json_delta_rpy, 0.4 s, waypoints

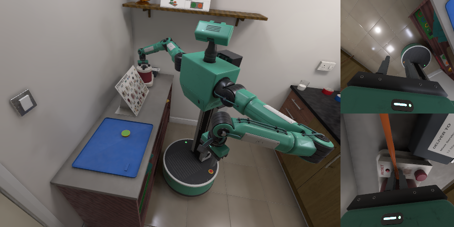R 98 -909 91, 4 18 -98, -97 23 0, 11. L 390 445 315, 0 0 -100, 0 -100 0, 42. Base. Camera 783 696 900, -44 -64 -63, -85 52 7

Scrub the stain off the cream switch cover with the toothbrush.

{"right": {"position": {"x": -3.5, "y": -9.7, "z": -1.7}, "rotation": {"roll": 0.2, "pitch": -0.1, "yaw": 0.1}, "grip": 0.00}, "left": {"position": {"x": 0.5, "y": -0.1, "z": -0.2}, "rotation": {"roll": 0.1, "pitch": 0.0, "yaw": 0.0}}, "base": {"forward": -0.1, "left": 0.0, "turn_left": 0.0}}
